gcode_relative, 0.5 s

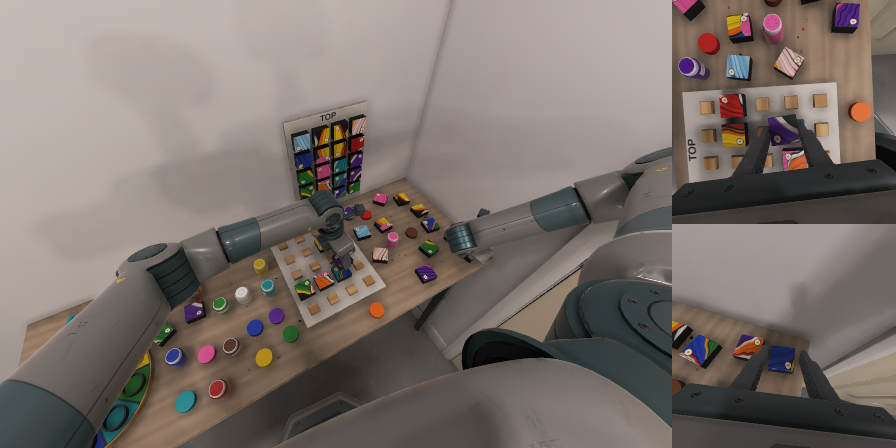R 406 -641 871, 18 -65 -74, -97 -26 0, 57. L 523 -220 894, 3 -20 -98, -98 -18 0, 49. Base. Camera 125 -35 1585, 59 -25 -77, -39 -92 0

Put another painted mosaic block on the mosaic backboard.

T1 G91 G1 X-0.5 Y-0.2 Z-1.3 A0.0 B0.2 C0.3 S57.2
T2 G91 G1 X-7.5 Y-31.8 Z-18.0 A-0.3 B0.1 C-2.8 S39.1
